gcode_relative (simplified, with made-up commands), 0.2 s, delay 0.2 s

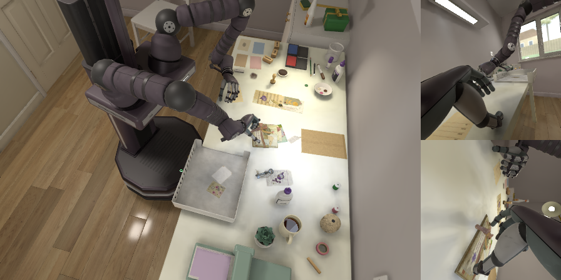R 587 142 29, 62 36 -69, -50 86 0, 64, tips 15 -13 140, 15 97 141, 7 35 80, -9 32 70, -22 32 62. L 339 242 32, 20 -77 -60, -71 31 -63, 50, tips 15 -9 138, 21 -75 141, 4 -75 141, -12 -75 136, -28 -77 121. Camera 786 -651 1131, -28 48 -83, 86 52 0

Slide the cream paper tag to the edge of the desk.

T1 G91 G1 X-0.5 Y0.0 Z-5.0
T2 G91 G1 X24.9 Y19.4 Z0.9 A0.0 B0.1 C5.2 S49.9
T2 M100 (thumb) -0.1 -1.5 1.2
